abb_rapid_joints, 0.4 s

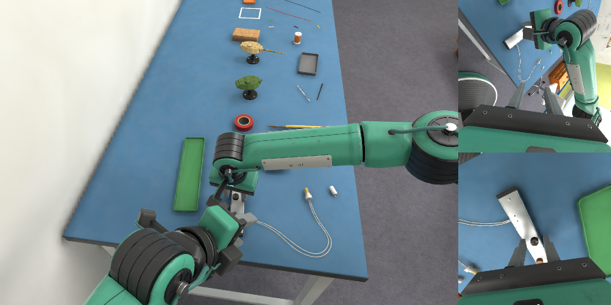R joints 86 2 -106 54 -89 76 -80, 726 8 26, 6 -8 -100, 74 68 0, 36. L joints 86 53 -82 116 -79 51 -106, 556 94 237, 18 -69 -70, 18 -68 72, 40. Torso joints 602. Camera 378 207 727, 54 -29 -79, -51 -86 -3
T_ROB_R: MoveAbsJ [86.4,2.0,-106.2,53.8,-89.0,75.7,-79.6], vmax, fine, tool0;
T_ROB_R: g_MoveTo 36.1;
T_ROB_L: MoveAbsJ [86.4,52.6,-82.1,116.0,-79.1,50.9,-105.5], vmax, fine, tool0;
T_ROB_L: g_MoveTo 40.4;
Set_torso [602.4];

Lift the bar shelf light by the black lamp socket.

T_ROB_R: MoveAbsJ [86.4,2.0,-106.2,53.8,-89.0,75.8,-79.6], vmax, fine, tool0;
T_ROB_R: g_MoveTo 0.1;
